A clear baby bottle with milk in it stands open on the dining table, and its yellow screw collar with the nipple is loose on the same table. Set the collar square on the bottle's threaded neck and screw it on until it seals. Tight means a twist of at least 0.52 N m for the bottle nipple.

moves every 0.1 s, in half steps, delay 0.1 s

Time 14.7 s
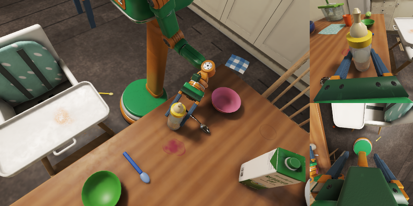C560 R445602390500600500438500579080e418552433 L522656321445537425419500559055e522631406

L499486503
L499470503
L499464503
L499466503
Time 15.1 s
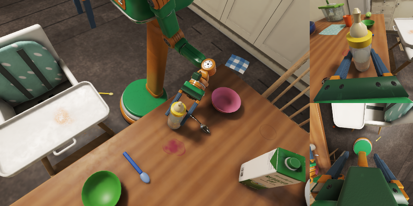C560 R446602390500600500438500579080e418552433 L522653321446538425419500559055e523631407

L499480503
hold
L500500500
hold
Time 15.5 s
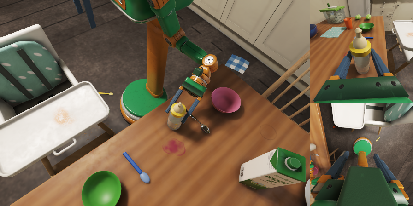C560 R445602390500600500438500579080e418552433 L522649321446537425419500559056e524630407

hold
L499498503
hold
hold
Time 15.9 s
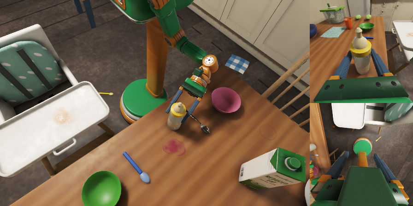C560 R445602390500600500438500579080e418552433 L522649321445537425419500559056e524631407

L499500503500500500515
hold
hold
hold
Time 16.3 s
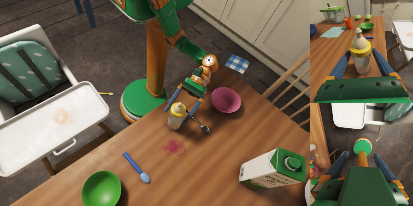C560 R445602390500600500438500579080e418552433 L522649321446537425419500559070e524631407

hold
L501504502
L501512502
L499522503e489504492
L500528504
